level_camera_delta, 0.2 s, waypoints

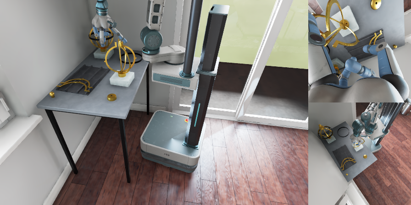R -291 401 1076, -13 99 9, -99 -12 -10, 84, tips 0 -126 136, 27 0 157, 0 -23 99, -26 0 157. Base. Camera 1457, 1 62 78, 100 -2 0

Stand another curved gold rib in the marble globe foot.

R528495526492483487499i500500500m500500501r499500499 B501500499
